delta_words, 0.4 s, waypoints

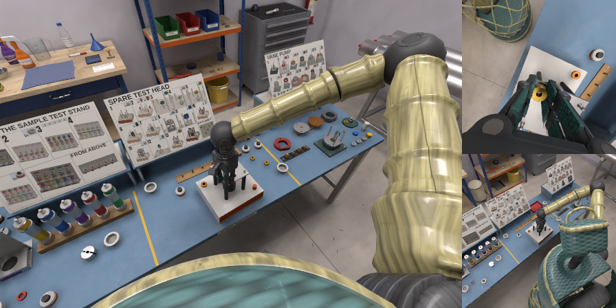R -21 678 480, 0 100 0, -65 0 76, 21. Head -16 48. Camera 885, 0 74 67, 100 0 0

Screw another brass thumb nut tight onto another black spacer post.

R right 0 cw 48 close 8
